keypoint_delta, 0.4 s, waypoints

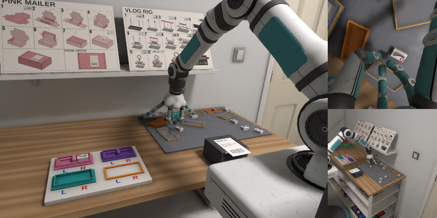R 57 398 950, -4 98 21, 18 21 -96, 18, tips 0 -17 146, 113 -37 129, 10 13 146, -10 14 146, -112 -36 130. Base. Camera 453, 1 34 94, 100 -4 0

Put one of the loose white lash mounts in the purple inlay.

R501500501503500506499502489t500495500i500500500m503505500r497504500l499500499 B500500500
